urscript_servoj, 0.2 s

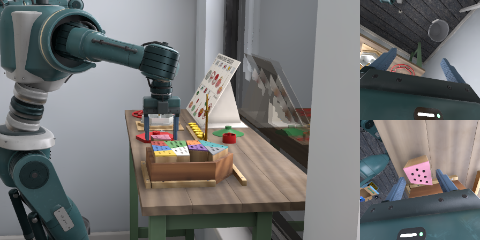R joints 72 70 -90 134 -106 82 -4, 313 -253 919, 1 1 -100, 93 -37 0, 76. L joints 39 108 -31 112 106 -94 12, 305 484 1105, 0 0 -100, 0 100 0, 110. Torso joints 436. Base. Camera -463 -1706 1305, 49 85 -20, 87 -50 1
servoj([1.2582, 1.2234, -1.5691, 2.3341, -1.8541, 1.4272, -0.0615]) # right
rq_move(79) # right
servoj([0.6874, 1.8854, -0.5424, 1.9538, 1.8582, -1.6338, 0.2093]) # left
rq_move(0) # left
set_torso([0.436])
set_base([0.000, 0.000, 0.0000])

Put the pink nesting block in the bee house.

rq_move(167) # right
set_base([0.000, 0.000, -0.0002])
